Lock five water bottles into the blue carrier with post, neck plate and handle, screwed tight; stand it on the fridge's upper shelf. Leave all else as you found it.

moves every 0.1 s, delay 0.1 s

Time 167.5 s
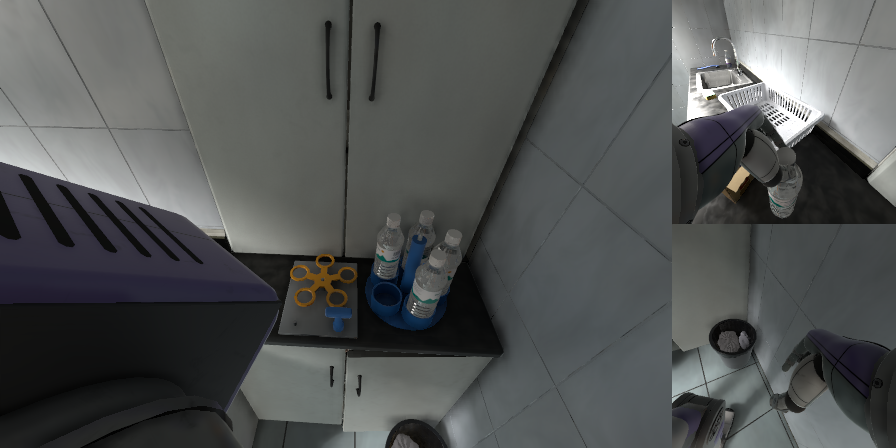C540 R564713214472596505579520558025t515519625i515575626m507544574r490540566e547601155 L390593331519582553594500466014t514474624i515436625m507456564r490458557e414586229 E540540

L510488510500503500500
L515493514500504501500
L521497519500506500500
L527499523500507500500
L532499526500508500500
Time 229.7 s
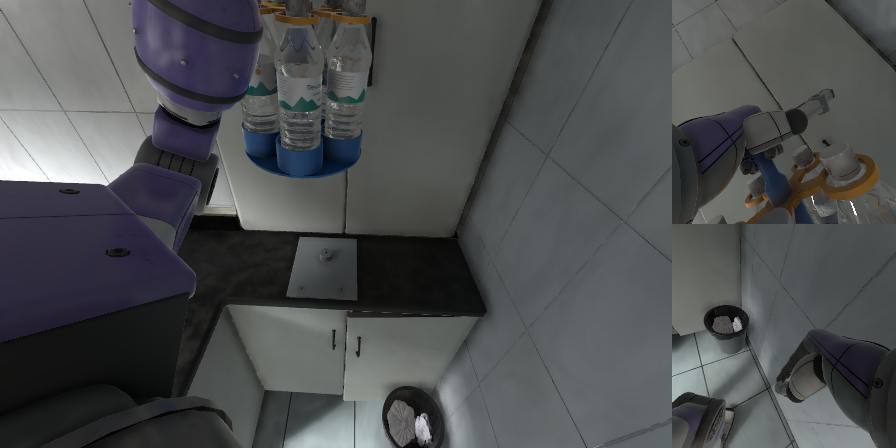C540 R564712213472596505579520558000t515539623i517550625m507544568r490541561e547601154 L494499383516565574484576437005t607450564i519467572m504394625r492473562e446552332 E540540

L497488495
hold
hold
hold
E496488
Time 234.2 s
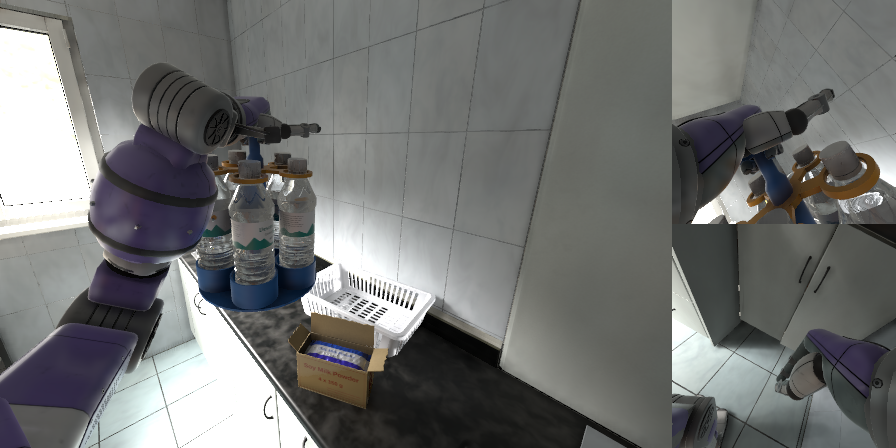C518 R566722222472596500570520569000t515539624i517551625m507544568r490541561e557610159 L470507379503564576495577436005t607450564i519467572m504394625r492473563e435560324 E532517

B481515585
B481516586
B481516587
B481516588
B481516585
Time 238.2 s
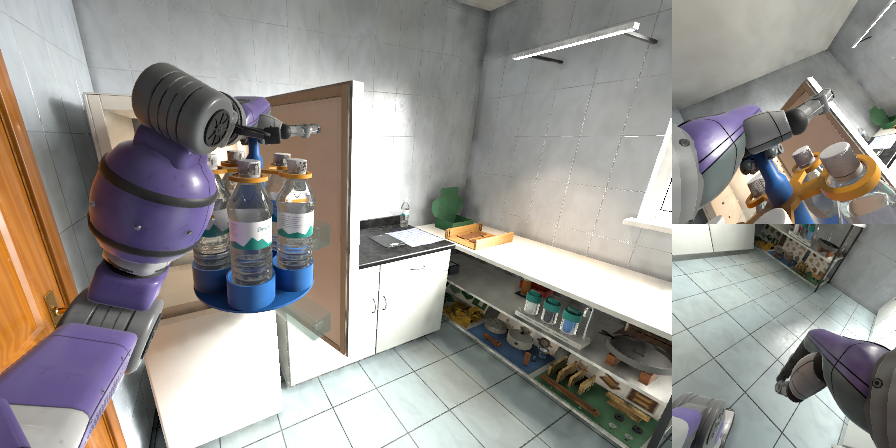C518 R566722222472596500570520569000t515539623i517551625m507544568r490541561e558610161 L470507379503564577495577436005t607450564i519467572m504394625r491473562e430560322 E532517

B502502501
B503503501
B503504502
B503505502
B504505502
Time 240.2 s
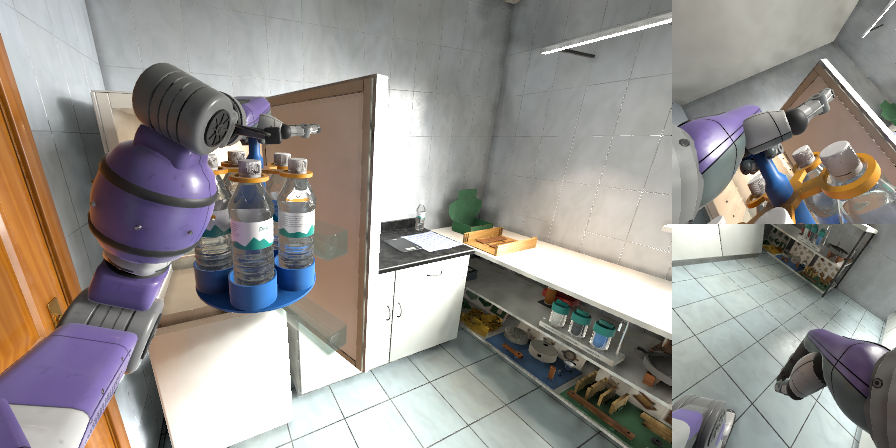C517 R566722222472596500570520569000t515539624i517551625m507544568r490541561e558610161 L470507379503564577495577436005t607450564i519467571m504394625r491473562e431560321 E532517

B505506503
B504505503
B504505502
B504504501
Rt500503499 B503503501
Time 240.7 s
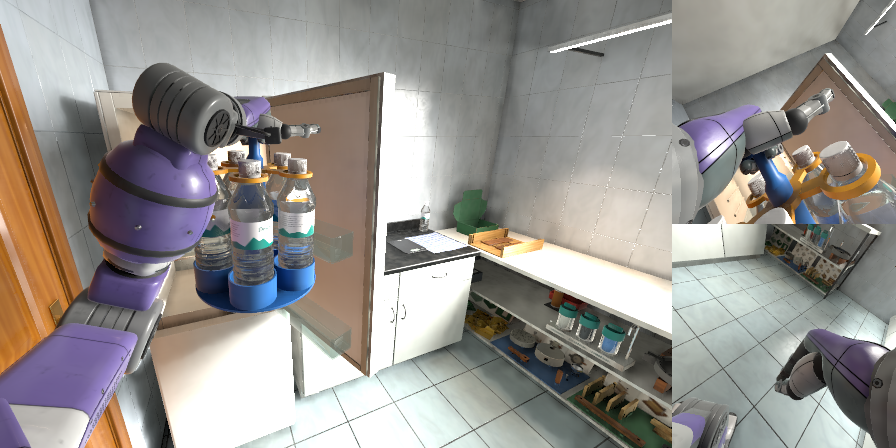C517 R566722222472596500570520569000t515539624i517551625m507544568r490541561e558610161 L470507379503564577495577436005t607450564i519467571m504394625r491473562e431560321 E532517

B502502501
B502502501
hold
hold
B500501501
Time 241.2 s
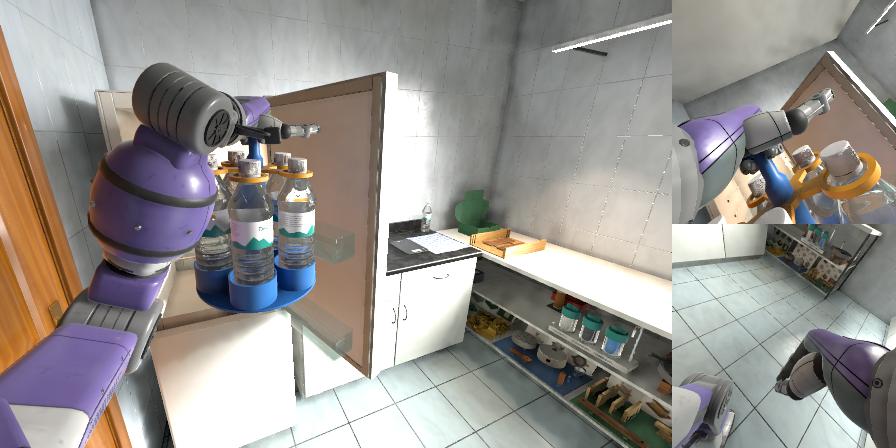C518 R566721222472596500570520569000t515539624i517551625m507544568r490541561e558610161 L470507379503564577495577436005t607450564i519467571m504394625r491473563e431560321 E532517

B501502501
B502502501
B503503501
B504504502
B504505502
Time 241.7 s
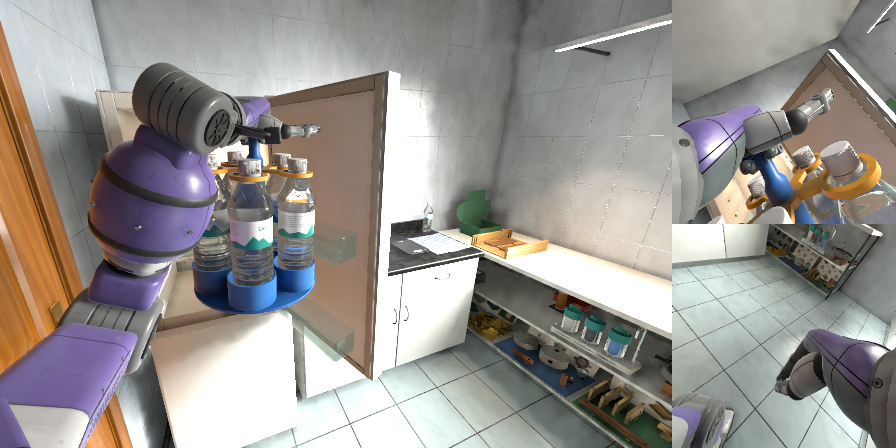C517 R566722222472596500570520569000t515539624i517551625m507544568r490541561e558610161 L470507379503564577495577436005t607450564i519467571m504394625r492473562e431560321 E532517

B504505502
B505506502
B506506503
B506507503
B506507503
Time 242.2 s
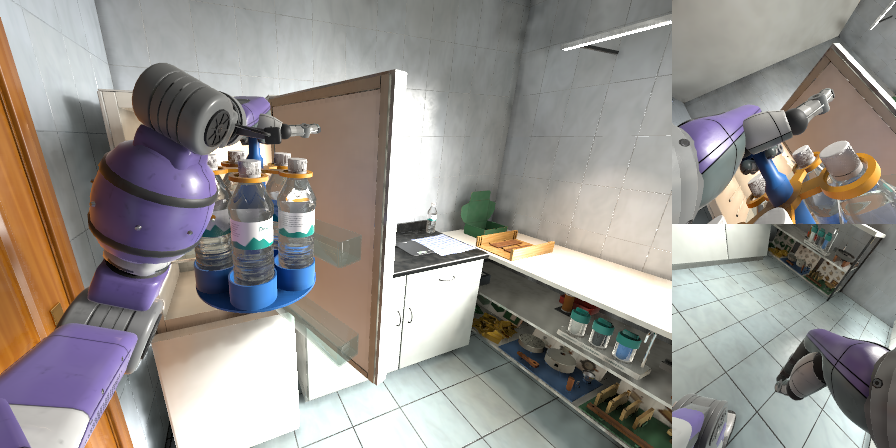C518 R566721222472596500570520569000t515539624i517551625m507544568r490541561e558610160 L470507379503564577495577436005t607450564i519467571m504394625r491473563e431560321 E532517

B506508503
B507508504
B507508504
B507508503
B507508503
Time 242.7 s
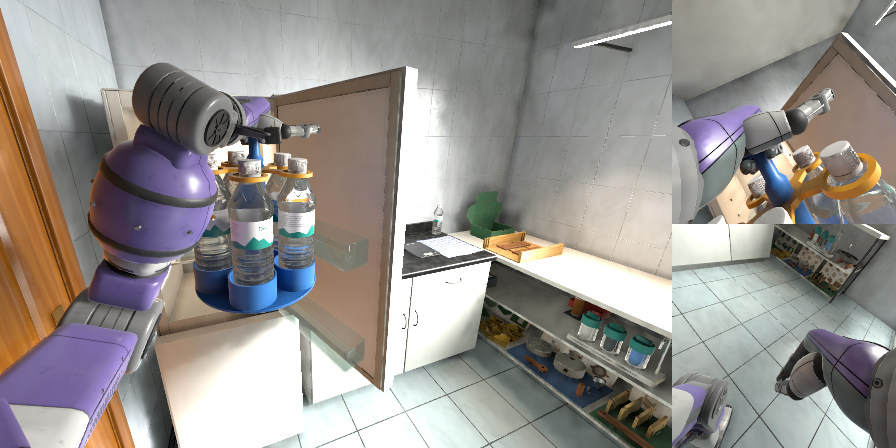C518 R566722222472596500570520569000t515539624i517551625m507544568r490541561e558610160 L470507379503564577495577436005t607450564i519467571m504394625r491473562e431560321 E532517

B507508503
Ri500497499 B507508503
B506507503
B506507503
B506506503
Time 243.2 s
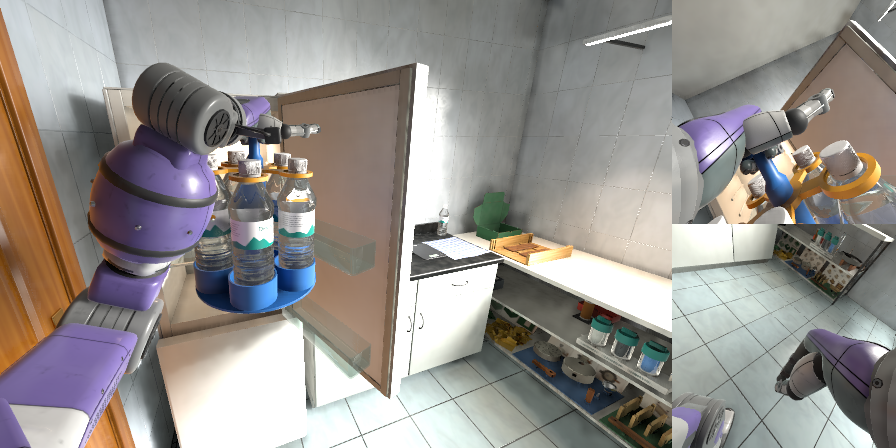C518 R566721222472596500570520569000t515539624i517551625m507544568r490541561e558610160 L470507379503564577495577436005t607450564i519467571m504394625r491473562e431560321 E532517

B505506503
Rt500502498 B504506503
B504505502
B504504502
Ri501498499 B503503501
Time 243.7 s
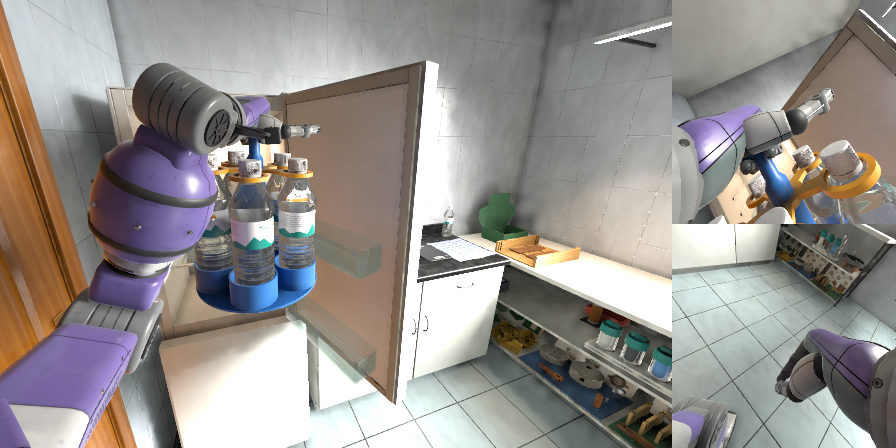C518 R566721222472596500570520569000t515539623i517551625m507544568r490541561e558610161 L470507379503564577495577436005t607450564i519467571m504394625r491473563e431560321 E532517

Ri501498499 B502502501
B502502501
hold
hold
Rt500496501i499503501m500500506r500499505 B500501500
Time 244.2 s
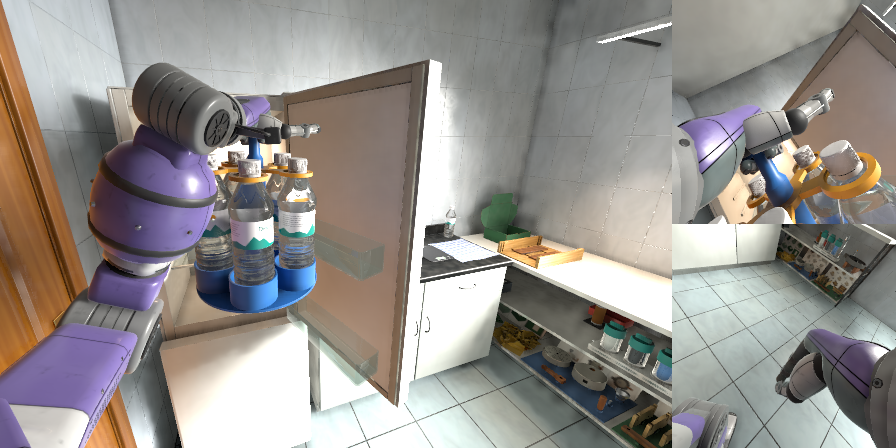C518 R566721222472596500570520569000t515539623i518551625m507544568r490541561e558610161 L470507379503564577495577436005t607450564i519467571m504394625r491473563e431560321 E532517

Rt500500501i499502501 B501501501
B502502501
Ri500499500 B503503501
Rt500503500 B504504501
Rt500503500 B504505502
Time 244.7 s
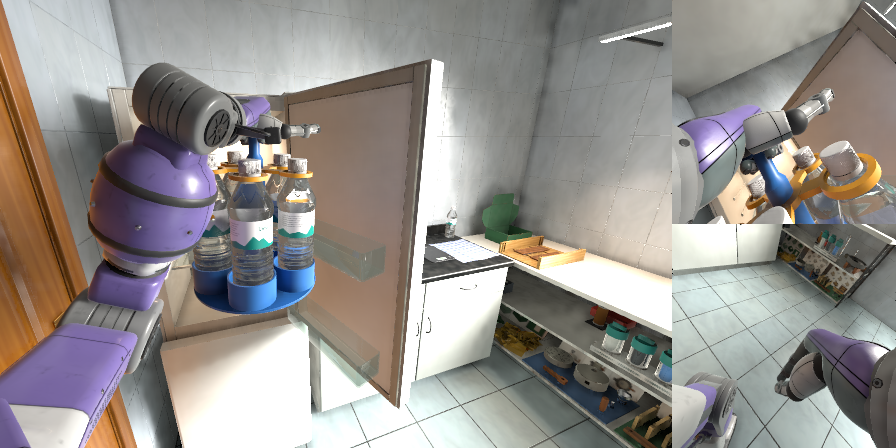C517 R566722222472596500570520569000t515538624i517553626m507544574r490540566e558610161 L470507379503564577495577436005t607450564i519467571m504394625r491473562e431560321 E532517

Rt500504500 B504506503
Rt501505498i501492497 B505506503
Rt503519492i504478491m500500497r500501498 B506506503
Rt503525489i505473487r501500497 B506507503
Rt502516494i503483493m500500497 B506507503
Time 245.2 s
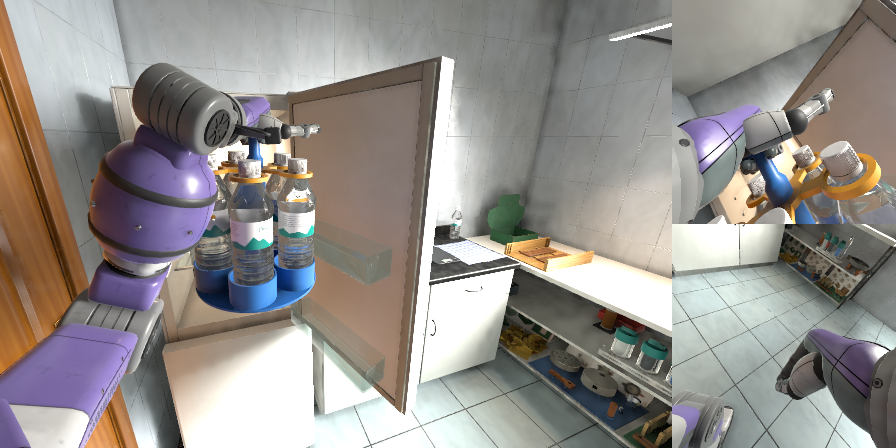C518 R566722222472596500570520569000t514541624i517550625m507544573r490540565e558610160 L470507379503564577495577436005t607450564i519467572m504394625r491473563e431560321 E532517

Rt501505498i501495498m500500497r500500497 B506507503
Rt502501499i501500500m500500497r500500497 B507508503
Rt501502499i500498499m500500497r500500497 B507508503
Rm500500497r500501498 B507508503
Rm500500499 B507508504
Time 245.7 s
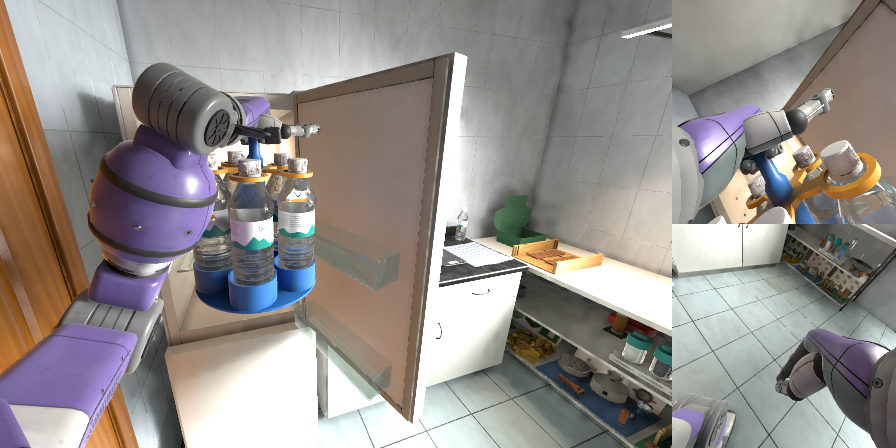C518 R566722222472596500570520569000t514540624i517551625m507544568r490540560e558610160 L470507379503564577495577436005t607450564i519467571m504394625r491473562e431560321 E532517

Ri501497499r500501500 B507508504
B506508503
Rr500500501 B506507503
B506507503
B506507503
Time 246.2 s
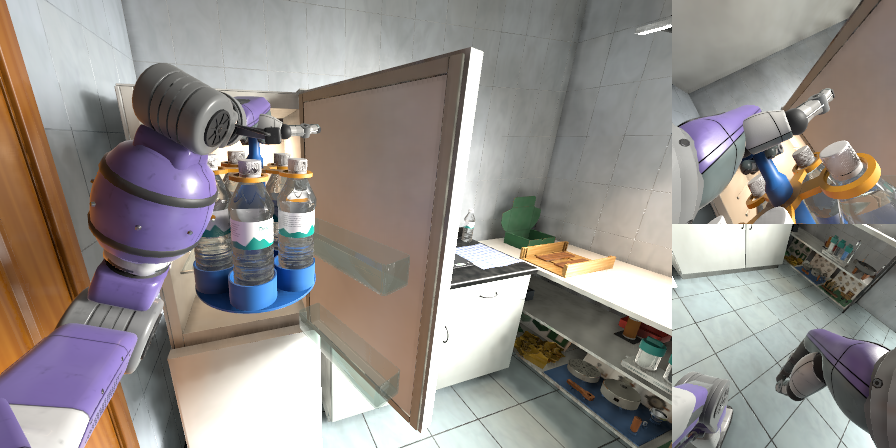C518 R566721222472596500570520569000t514540624i518551625m507544567r490541560e558610160 L470507379503564577495577436005t607450564i519467571m504394625r491473563e431560321 E532517

Rm500500501 B505506502
B505505502
B505505502
B504504502
B503503502
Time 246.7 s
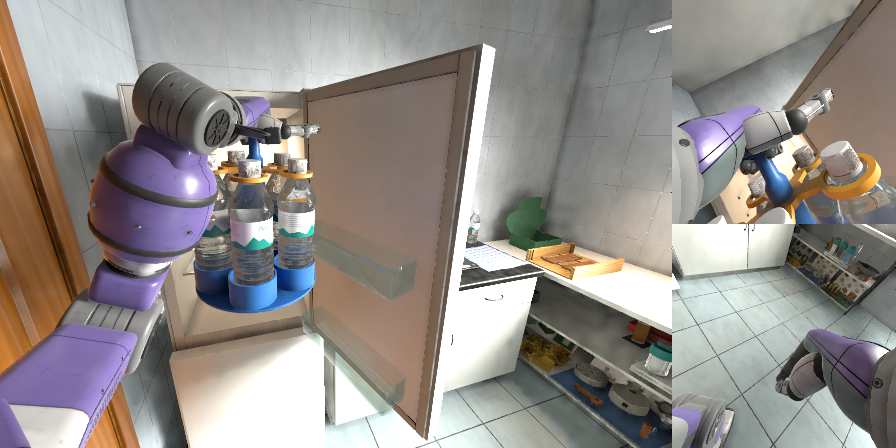C518 R566721222472596500570520569000t514540624i518551625m507544568r490541560e558610161 L470507379503564577495577436005t607450564i519467571m504394625r491473563e430560321 E532517

B502503502
B501502501
B501501500
hold
B501501500
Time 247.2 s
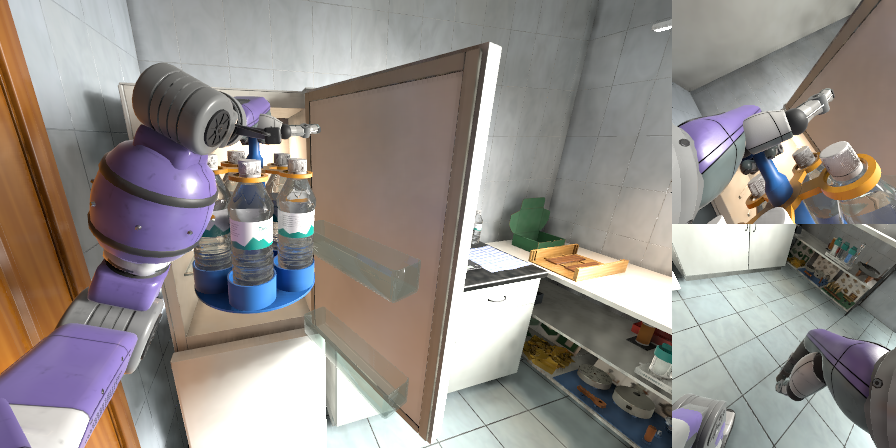C518 R566721222472596500570520569000t514540624i518551625m507544568r490541560e558610161 L470507379503564577495577436005t607450564i519467572m504394625r491473563e431560322 E532517

hold
B502502501
B503503502
B503504502
B504505502
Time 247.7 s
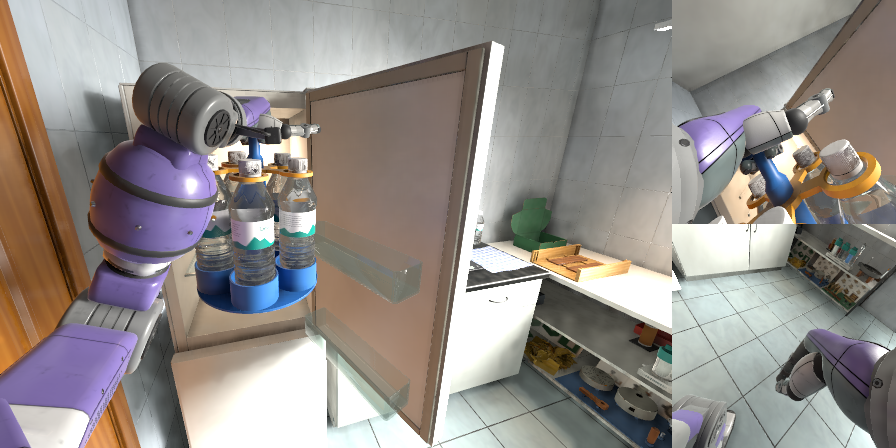C517 R566722222472596500570520569000t514540624i518551625m507544568r490541560e558610161 L470507379503564577495577436005t607450564i519467571m504394625r491473562e431560321 E532517

B504506502
B505506502
B505506503
B506506503
Rt501503499 B506507503
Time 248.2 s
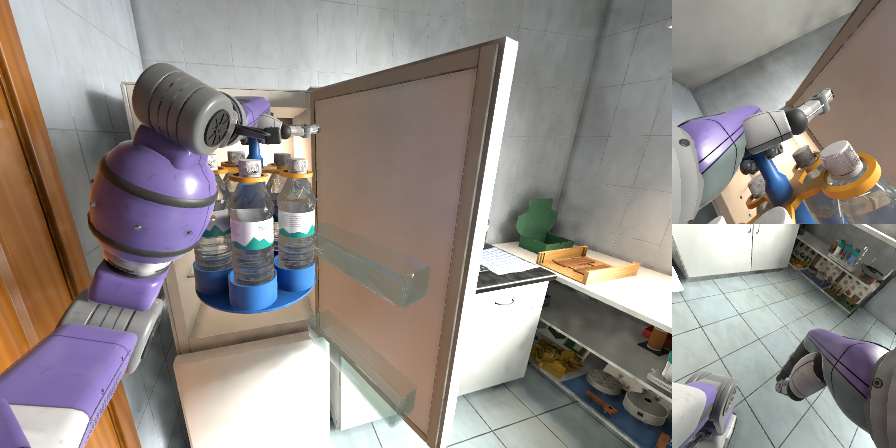C518 R566722222472596500570520569000t514540624i518551625m507544568r490541560e558610160 L470507379503564577495577436005t607450564i519467572m504394625r491473562e431560321 E532517

B507508503
B507508503
B507508503
B507508504
B507508504
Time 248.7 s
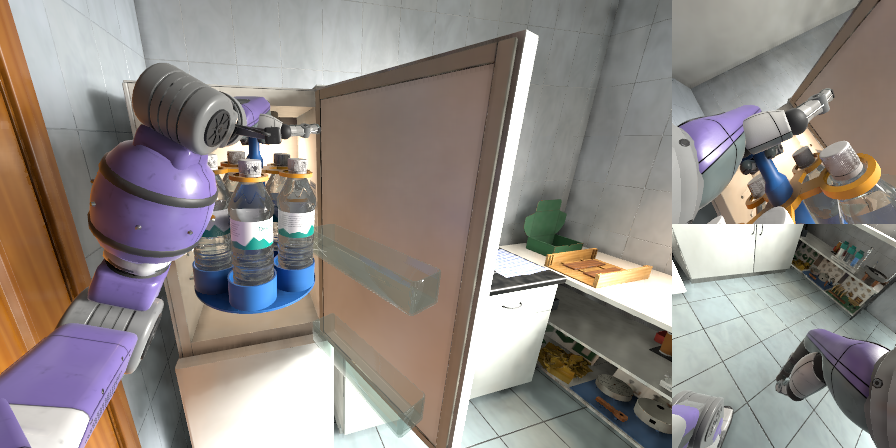C518 R566722222472596500570520569000t514540624i518551625m507544568r490541560e558610161 L470507379503564577495577436005t607450564i519467572m504394625r491473562e430560322 E532517

B506508503
B506507503
B507507503
B507507503
B506507503
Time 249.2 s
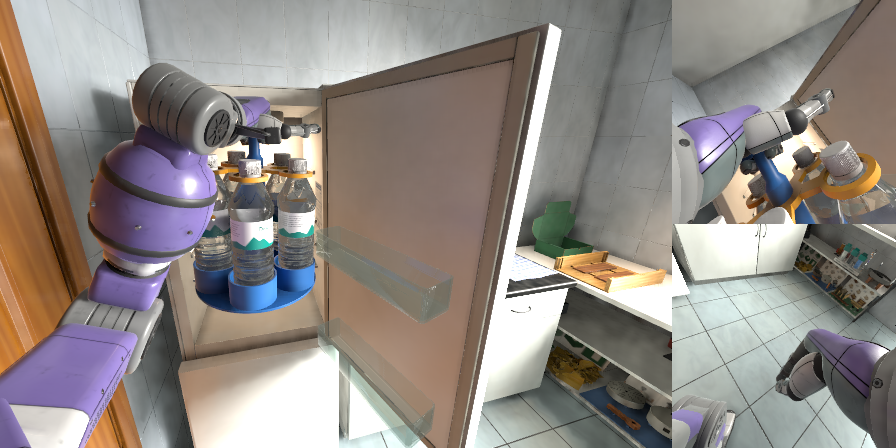C517 R566722222472596500570520569000t514540624i518551625m507544568r490541560e558610161 L470507379503564577495577436005t607450564i519467572m504394625r491473563e431560321 E532517

B505507503
B505506503
B504505502
B504504502
B503503502
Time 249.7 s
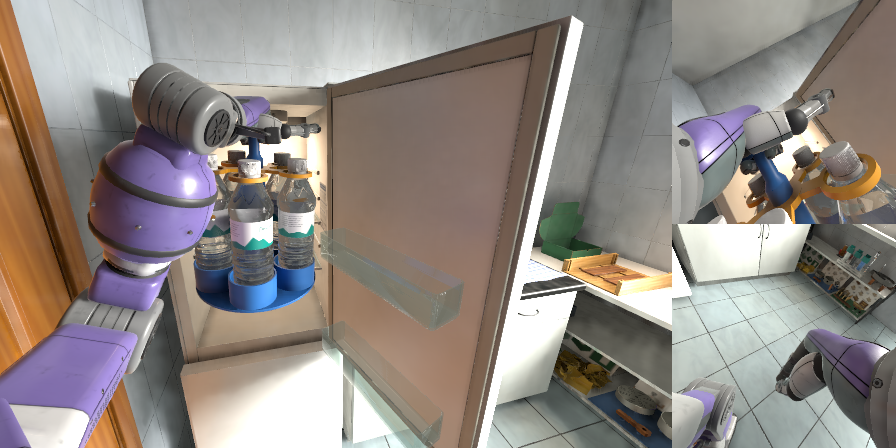C518 R566721222472596500570520569000t514540624i518551625m507544568r490541560e558610161 L470507379503564577495577436005t607450564i519467572m504394625r491473563e431560321 E532517

B502503501
B502502501
hold
hold
B500501500
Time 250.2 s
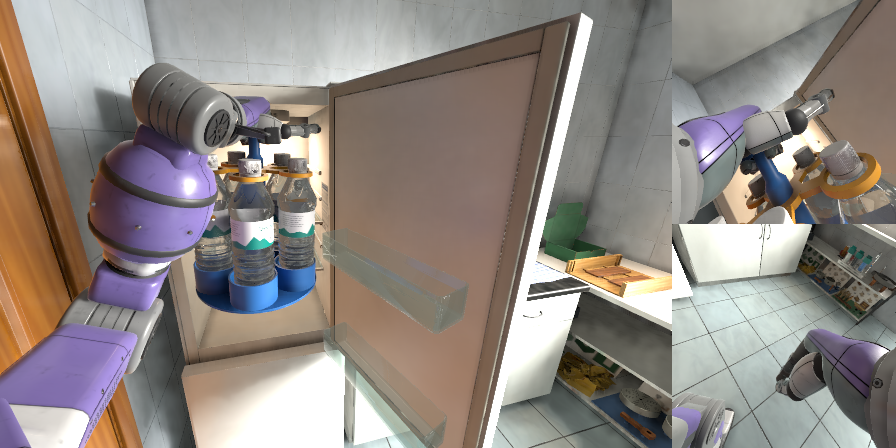C518 R566721222472596500570520569000t514540624i518551625m507544568r490541560e558610161 L470507379503564577495577436005t607450564i519467571m504394625r491473563e431560321 E532517

B501502500
Rt501502499 B502502501
B503503501
B503504502
B504504502
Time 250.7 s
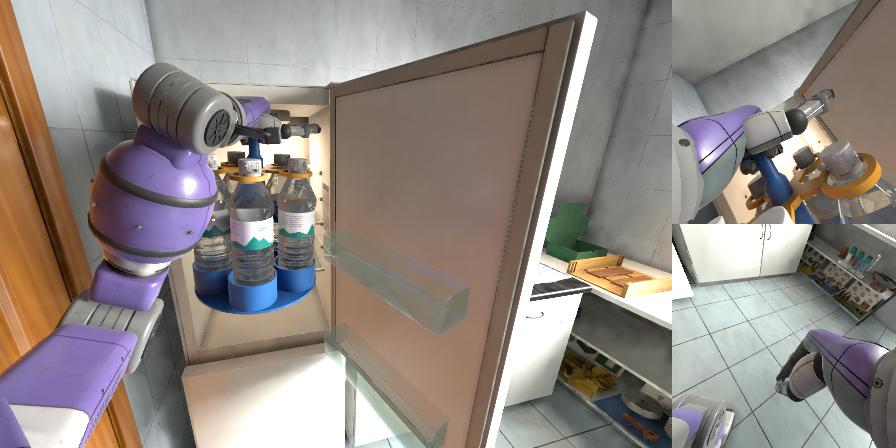C518 R566722222472596500570520569000t514540623i518551625m507544568r490541560e558610161 L470507379503564577495577436005t607450564i519467571m504394625r491473562e430560322 E532517

B504505502
B505506502
B505506503
B506507503
B506507503
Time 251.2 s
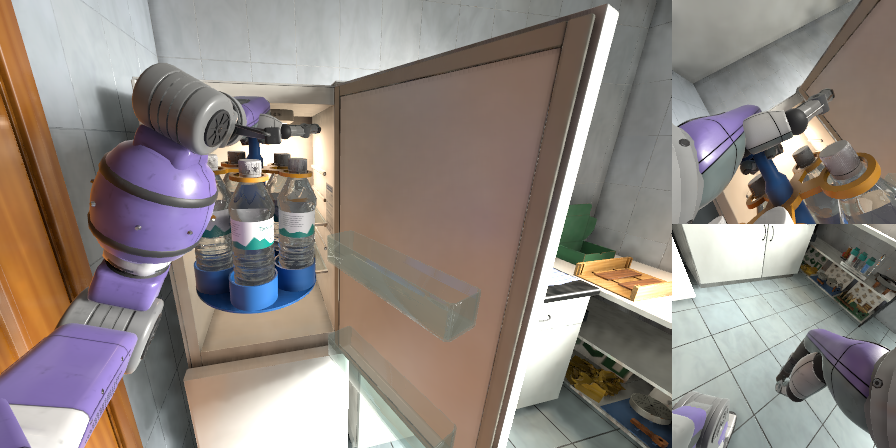C518 R566722222472596500570520569000t514540623i518551625m507544568r490541560e558610161 L470507379503564577495577436005t607450564i519467571m504394625r491473563e430560322 E532517

B507508503
B507508503
B507508503
B507508504
B507508504
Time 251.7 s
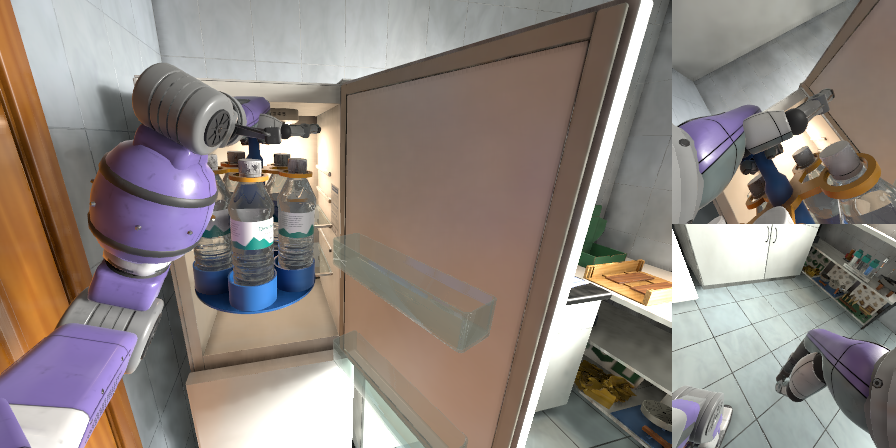C518 R566722222472596500570520569000t514540623i518551625m507544568r490541560e558610160 L470507379503564577495577436005t607450564i519467571m504394625r491473563e431560321 E532517

B506508503
B506507503
B507507503
B507507503
Rt501503499 B506507503
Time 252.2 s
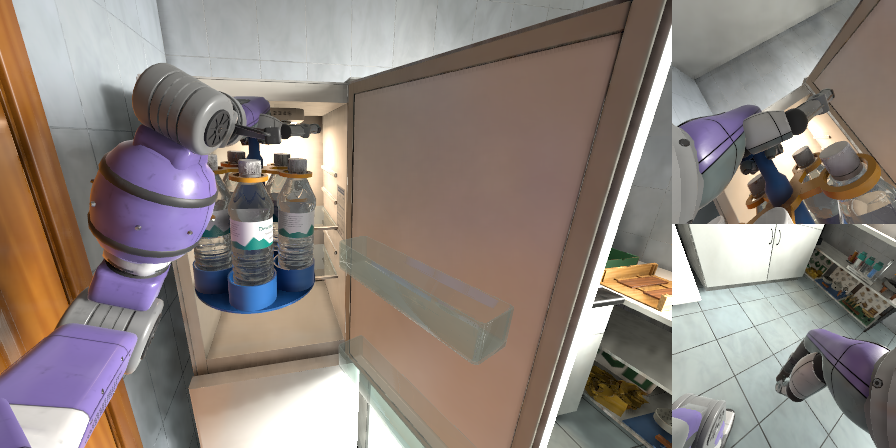C517 R566722222472596500570520569000t514540623i518551625m507544568r490541560e558610161 L470507379503564577495577436005t607450564i519467572m504394625r491473563e431560321 E532517

B505506503
B505506503
B504505502
B503504502
B503504501
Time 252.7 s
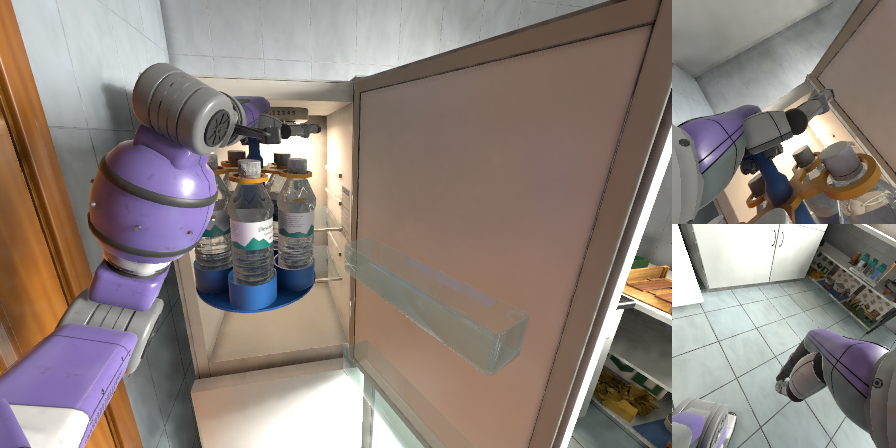C518 R566721222472596500570520569000t515540623i518551625m507544568r490541560e558610161 L470507379503564577495577436005t607450564i519467572m504394625r491473563e431560321 E532517

B503503501
B502502501
hold
hold
B501501500
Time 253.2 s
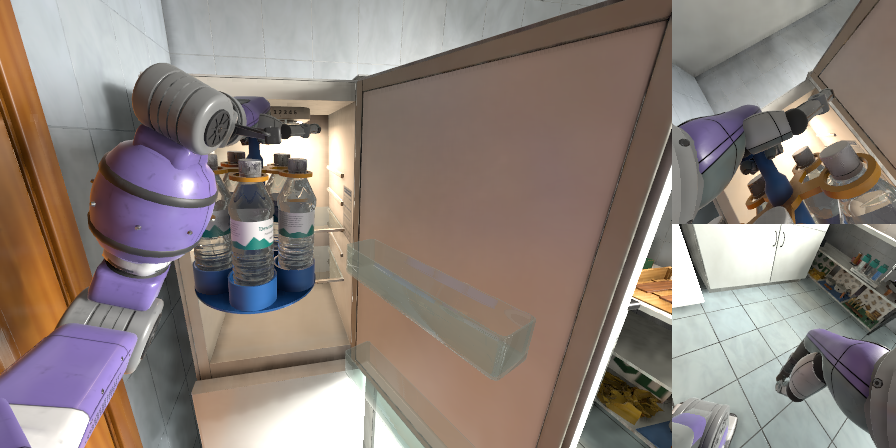C518 R566721222472596500570520569000t515540623i518551625m507544568r490541560e558610161 L470507379503564577495577436005t607450564i519467572m504394625r491473563e430560321 E532517

hold
B502502501
B503503502
B503504502
B504505502
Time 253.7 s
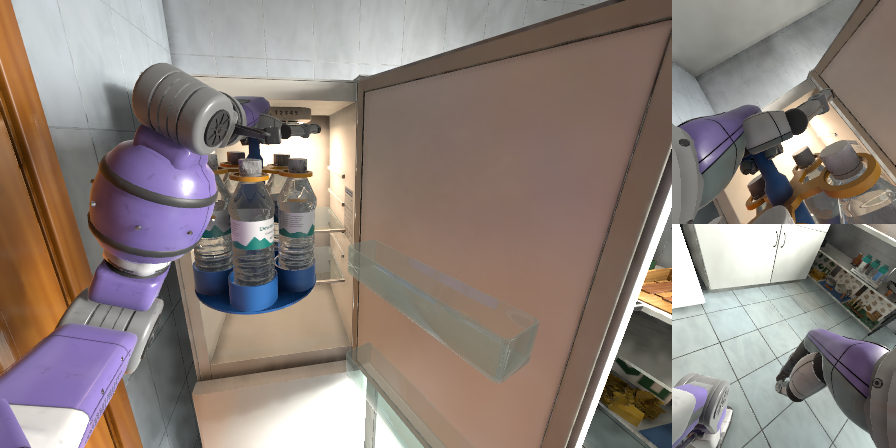C517 R566722222472596500570520569000t515540623i518551625m507544568r490541560e558610161 L470507379503564577495577436005t607450564i519467571m504394625r491473562e430560322 E532517

B504505502
B505506502
B505506502
B506507503
B506507504
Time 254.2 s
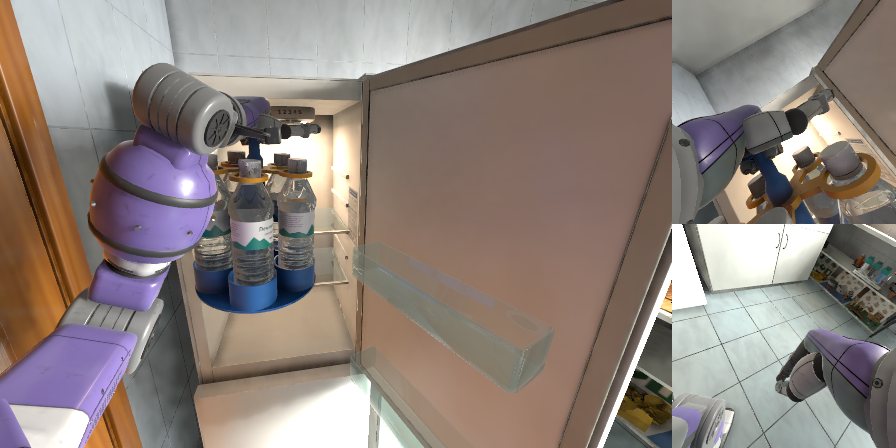C518 R566722222472596500570520569000t515540623i518551625m507544568r490541560e558610161 L470507379503564577495577436005t607450564i519467572m504394625r491473563e431560321 E532517

B507507503
B507508503
B507508503
B507508504
B507508504
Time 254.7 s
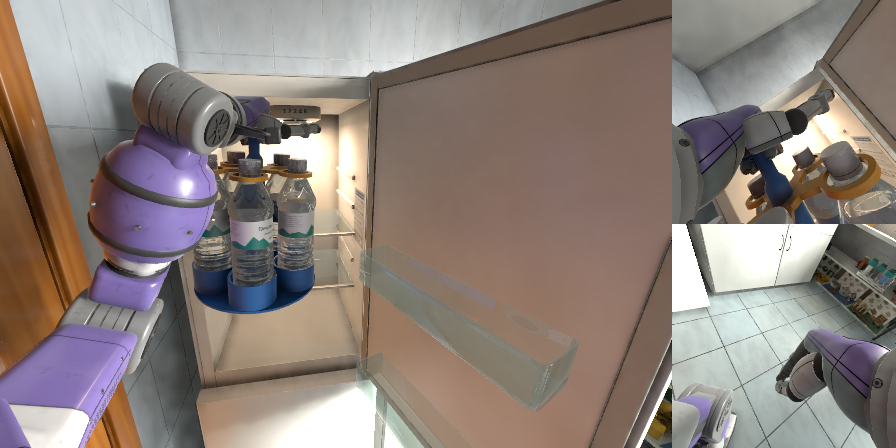C518 R566721222472596500570520569000t515540623i518551625m507544568r490541560e558610160 L470507379503564577495577436005t607450564i519467572m504394625r491473563e431560321 E532517

B507508503
B506508503
B506507503
B506507503
B506507503
